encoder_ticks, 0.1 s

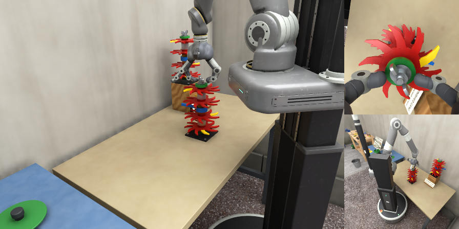R joints 54 16 -12 135 -2 34 -57, 216 -336 268, 0 0 -100, 92 -39 0, 44, tips 0 -37 158, 30 121 161, 0 30 160, -30 125 157. Torso joints 881. Base. Camera 382 759 601, -2 -91 -41, -100 5 -6
2666,2235,1917,3580,2022,2440,1401,44,0,-37,158,30,121,161,0,30,160,-30,125,157,881,0,0,2048

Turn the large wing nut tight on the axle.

2650,2237,1899,3579,2033,2440,1469,36,0,-34,158,30,125,156,0,25,160,-30,124,157,881,0,0,2048
